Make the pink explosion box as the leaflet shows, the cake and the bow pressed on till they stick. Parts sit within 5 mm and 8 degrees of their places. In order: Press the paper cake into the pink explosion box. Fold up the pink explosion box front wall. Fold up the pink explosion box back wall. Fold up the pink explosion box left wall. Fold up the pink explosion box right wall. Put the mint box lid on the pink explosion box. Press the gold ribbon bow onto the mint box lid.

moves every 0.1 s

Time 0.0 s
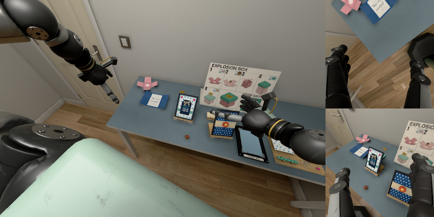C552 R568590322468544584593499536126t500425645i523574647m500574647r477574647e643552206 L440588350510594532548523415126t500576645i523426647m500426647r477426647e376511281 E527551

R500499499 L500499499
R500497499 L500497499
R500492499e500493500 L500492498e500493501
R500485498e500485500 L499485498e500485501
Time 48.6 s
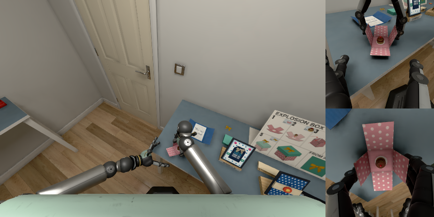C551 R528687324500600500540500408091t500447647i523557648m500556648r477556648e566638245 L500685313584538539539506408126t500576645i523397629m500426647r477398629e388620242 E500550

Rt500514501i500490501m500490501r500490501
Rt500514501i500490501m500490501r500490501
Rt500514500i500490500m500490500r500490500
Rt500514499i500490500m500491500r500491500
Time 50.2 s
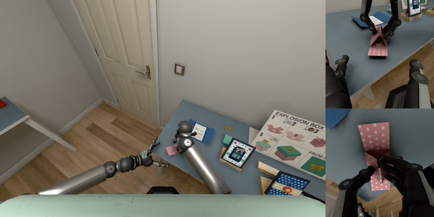C550 R528687324500600500540500408021t500478646i523518647m500518647r477518647e566638245 L500685313584538539539506408126t500576645i523397629m500426647r477398629e388620242 E500550

Rt500486502i500500501m500500501r500500501
Rt500475502i500523504m500523504r500523504
Rt500446493i500562496m500562496r500562496
Rt500435481i500571487m500571487r500571487
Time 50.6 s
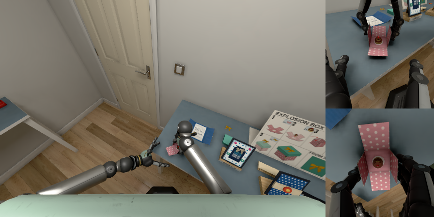C551 R528687324500600500540500408097t500441648i523556650m500557650r477557651e566638245 L500685313584538539539506408126t500576645i523397629m500426647r477398629e388620242 E500550

Rt500451481i500554482m500554482r500553482
Rt500468481m500527485r500527485
Rt500483487i500517488m500515489r500515489
Rm500510492r500510492
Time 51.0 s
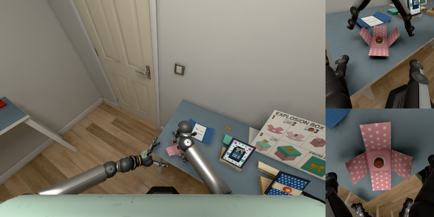C551 R528687324500600500540500408126t500402629i523599631m500598632r477598632e566638245 L500685313584538539539506408126t500576645i523397629m500426647r477398629e388620242 E500550

Ri500506495m500506495r500506495
hold
R500497499
R500491499
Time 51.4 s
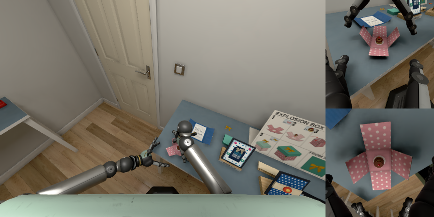C551 R528687324500600500540500408126t500397625i523601630m500601629r477601629e566638245 L500685313584538539539506408126t500576645i523397629m500426647r477398629e388620242 E500550

R500488499500495500500
R500492499500476500500
R501496499500457500500
R501499499500449500500
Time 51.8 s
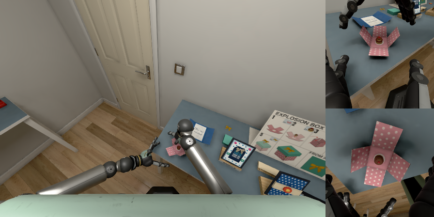C551 R528684324500600500576500435126t500397625i523601630m500601629r477601629e565638244 L500685313584538539539506408126t500576645i523397629m500426647r477398629e388620242 E500550

R500500499500448500500
R500499499500449500500
R501499499500449500500
R501500499500449500500
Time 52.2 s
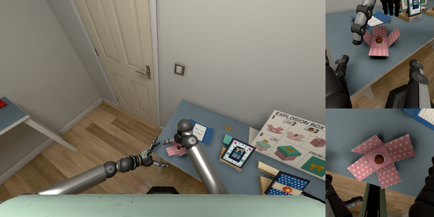C551 R528684324500600500600500508126t500397625i523601630m500601629r477601629e561639241 L500685313584538539539506408126t500576645i523397629m500426647r477398629e388620242 E500550

R501500499500454500500
R501499499500473500500e490500497
hold
hold
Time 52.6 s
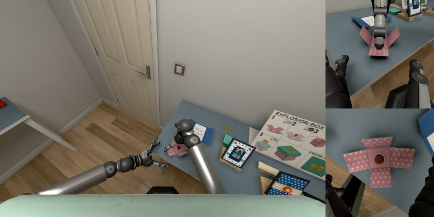C550 R528684324500600500591500541126t500397625i523601630m500601629r477601629e557639240 L500685313584538539539506408126t500576645i523397629m500426647r477398629e388620242 E500550

hold
R500511499500500501500
R500521500
R500523500
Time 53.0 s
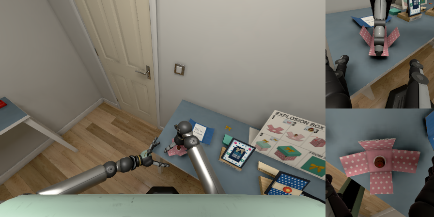C550 R528690324500600499591501541126t500397625i523601630m500601629r477601629e557639239 L500685313584538539540506408126t500576645i523397629m500426647r477398629e388620242 E500550

R500521500
R500518500
R501515499
R501509499
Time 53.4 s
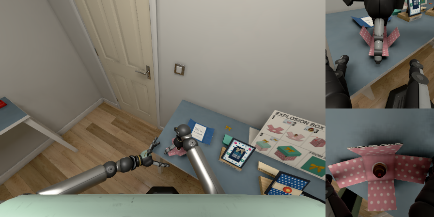C551 R528698324500600499591501540126t500397625i523601630m500601629r477601629e558639239 L500685313584538539540506408126t500576645i523397629m500426647r477398629e388620242 E500550

hold
R500499499501500500500
hold
hold
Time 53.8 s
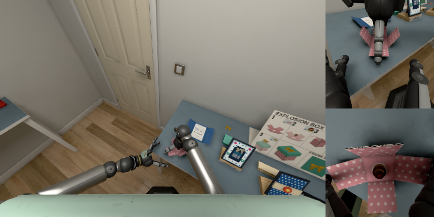C550 R528698324500600500591500540126t500397625i523601630m500601629r477601629e558639239 L500685313584538539539506408126t500576645i523397629m500426647r477398629e388620242 E500550

Rt500502502i500498502m500498502r500498502
R501498500t500506505i500494504m500494504r500494504
R501497500t500509508i500490506m500490506r500490506
R501496499t500511509i500488507m500488507r500488507
R500496499t500501501i500502499m500502499r500502499
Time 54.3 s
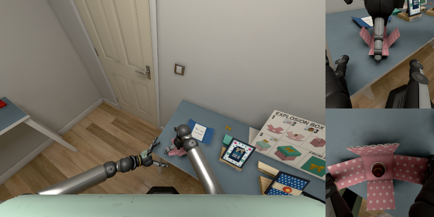C550 R528696324500600501591500540126t500402629i523593634m500593634r477594634e558639239 L500685313584538539539506408126t500576645i523397629m500426647r477398629e388620242 E500550

R500498498t500505503i500502499m500503499r500502499
R500498499t500509506i500500501m500500501r500500501
R501496499t500509506i500495503m500495503r500495503
R501496499t500508506i500493505m500493504r500493505
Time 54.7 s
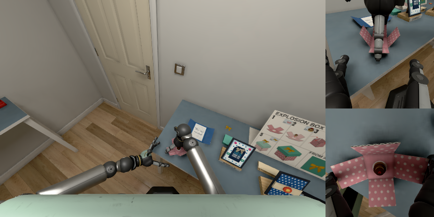C550 R528695324500600500591500541126t500406632i523594634m500594634r477594634e558639239 L500685313584538539539506408126t500576645i523397629m500426647r477398629e388620242 E500550

R501497499i500493504r500493504
R501497499t500507504i500494503m500495502r500494503
R501497499t500507504i500494503m500496502r500495503
R501497499t500510506i500492504m500493504r500492504
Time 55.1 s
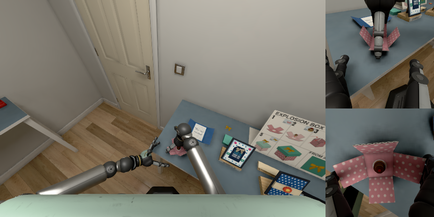C550 R528693324500600500591500541126t500410634i523589637m500589636r477590637e558639239 L500685313584538539539506408126t500576645i523397629m500426647r477398629e388620242 E500550

R501497499
R501497499i500494503m500495503r500494503
R500497498i500495503m500495503r500495503
R500497498t500504503i500495503r500495503
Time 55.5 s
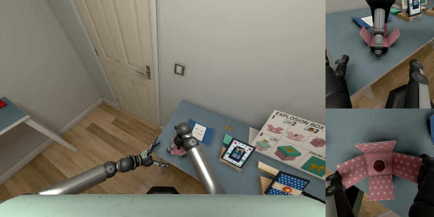C550 R528692324500600500591500540126t500416638i523584640m500584640r477584640e558639239 L500685313584538539539506408126t500576645i523397629m500426647r477398629e388620242 E500550

R500497499i500495503m500496502
R501497499t500504503i500495503m500496502r500495503
R501496499t500505503i500495503m500496502r500495503 L502500500
R500496499i500495502m500496502r500495502 L511504504
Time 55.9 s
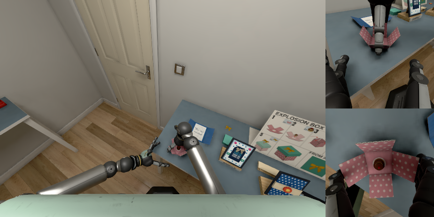C550 R528690324500600500591500540126t500419641i523579643m500580642r477580642e558639239 L500685313584538539540506408126t500576645i523397629m500426647r477398629e388620242 E500550

R500496499t500505503i500494503m500496503r500495503 L520508509500499499500
R501496499t500505502m500496502r500495502 L525508511
R501496499t500510505i500490505m500491504r500492504 L524507511
R501496499t500512505i500493504m500491504r500492504 L522505510e518509513
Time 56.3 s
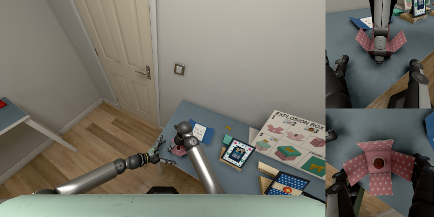C551 R528689324500600500591500540126t500425644i523572646m500573645r477573646e558639239 L510689318584537539540505409126t500576645i523397629m500426647r477398629e397626246 E500550

R500496499t500516506i500492503m500491504r500492504 L521503508
R500496499t500514505i500494502m500493503r500493503 L520502508
R500496499t500512503i500492502m500493502r500492502 L520502507
Rt500510502 L519501507
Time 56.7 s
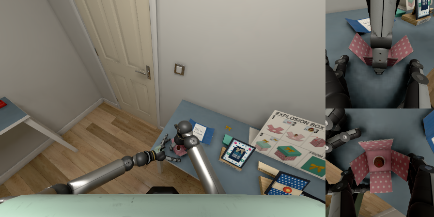C551 R528687324500600500591500540107t500439649i523564649m500564649r477564649e558639239 L519690322584537539540505409126t500576645i523397629m500426647r477398629e404629250 E500550

Rm500496501 L517501506
Rt500506500i500497500m500497500r500497500 L510500503
Ri500497500m500497500r500497500
Rt500505499i500497499m500497499r500497499
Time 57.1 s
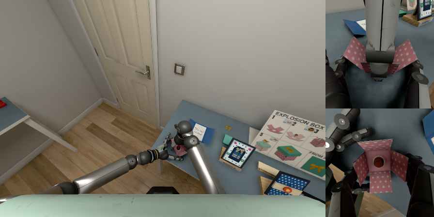C551 R527687324500600500591500540096t500446650i523560649m500560649r477560649e557639239 L522691324584537539540505409126t500576645i523397629m500426647r477398629e408630252 E500550

Rt500505498i500496499m500496499r500496499
Rt500505498i500496499m500496499r500496499
Rt500505498i500495499m500495499r500495499
Ri500495499m500495499r500495499
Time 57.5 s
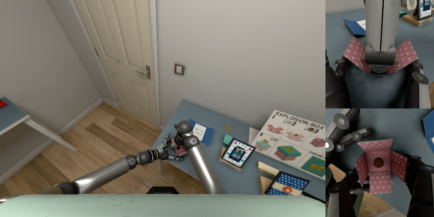C551 R528687324500600500591500540085t500452648i523554648m500554648r477554648e557639239 L522691324584537539541505409126t500576645i523397629m500426647r477398629e408630252 E500550

Rt500500498i500497499m500497499
Ri500498499m500498499
Rt500498498r500499499
Rt500509500m500491501
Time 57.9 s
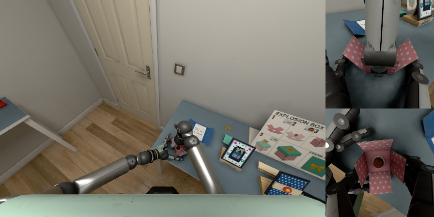C551 R528687324500600500591500540083t500451646i523551647m500551647r477552647e557639239 L522691324584537539541505409126t500576645i523397629m500426647r477398629e408630252 E500550

Rt500514500m500491500
Rt500514500m500491500
Rt500514499m500491500
Rt500514499m500491500
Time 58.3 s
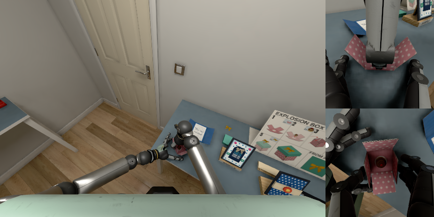C551 R528687324500600500591500540057t500466646i523551647m500541647r477551647e557639239 L522691324584537539541505409126t500576645i523397629m500426647r477398629e408630252 E500550

Rt500514498m500491499
Rt500514497m500491499
Rt500514496m500491499
Rt500513497m500491499
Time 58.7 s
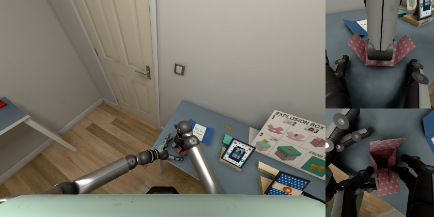C551 R528687324500600500591500540032t500481643i523551647m500531647r477551647e557639239 L522691324584537539541505409126t500576645i523397629m500426647r477398629e408630252 E500550

Rm500491499
Rt500505501
Rt500499503m500501500
Rt500493504m500506501
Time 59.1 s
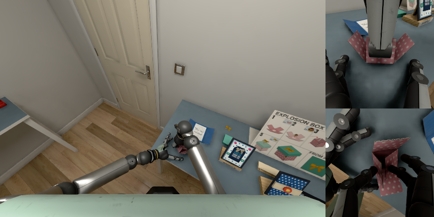C551 R528687324500600500591500540024t500485644i523551647m500527646r477551647e557639239 L522691324584537539541505409126t500576645i523397629m500426647r477398629e408630252 E500550

Rt500487504m500507501
Rt500493501m500504500
Rt500497499m500501500
Rt500501499
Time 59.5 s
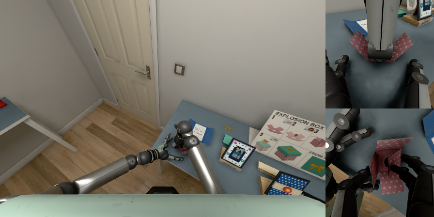C551 R528687324500600500591500540037t500477646i523551647m500532647r477551647e557639239 L522691324584537539541505409126t500576645i523397629m500426647r477398629e408630252 E500550

Rm500499500
Rt500501499
L502500500t500496500m500504500
L504500501t500494500m500505500
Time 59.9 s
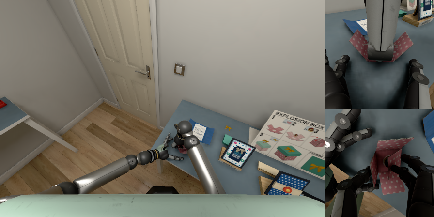C551 R528687324500600500591500540036t500478645i523551647m500532647r477551647e558639239 L523691324584537539541505409126t500574646i523397629m500429647r477398629e409630252 E500550

L507500502m500505500
L507499502t500497499m500504500
L506499502t500497499m500504500
L504499501t500497500m500504500
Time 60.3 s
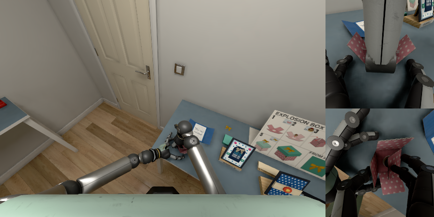C551 R527687324500600500591500540035t500478645i523551647m500532647r477551647e557639239 L525691325584537539540505409116t500569645i523397629m500434647r477398629e411631253 E500550

L503499500t500497500m500504500
Lt500497500m500504500
Lt500497500m500504500
Lt500497500m500504500
Lt500497500m500504500
Lt500497500m500504500
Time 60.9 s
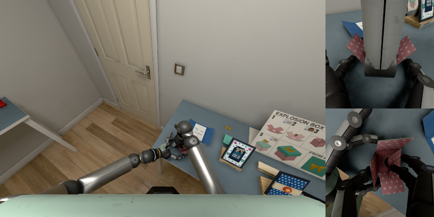C551 R528687324500600500591500540035t500478645i523551647m500532647r477551647e557639239 L526691325584537539541505409103t500563645i523397629m500442647r477398629e411631253 E500550

Lt500497500m500504500
Lt500497500m500504500
Lt500497500m500504500
Lt500496500m500504500
Lm500504500
Lt500496500m500504500
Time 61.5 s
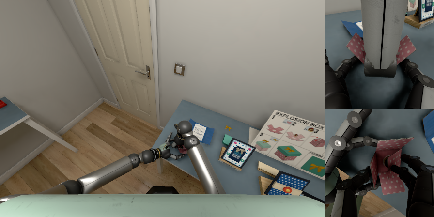C551 R528687324500600500591500540035t500478645i523551647m500532647r477551647e557639239 L526691325584537539541505409091t500558646i523397629m500449647r477398629e411631253 E500550

Lm500504500
Lt500496500m500504500
Lt500496500m500504500
Lt500496500m500505500
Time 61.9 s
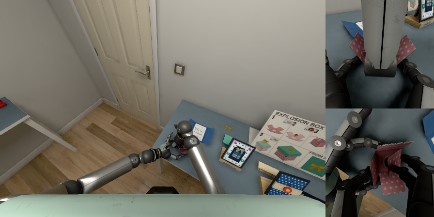C551 R528687324500600500591500540035t500478645i523551647m500532647r477551647e557639239 L526691325584537539541505409084t500554645i523397629m500453647r477398629e411631253 E500550

Lt500496500
Lt500496500m500505500
L500499500t500496500m500505500
Lt500496500m500505500
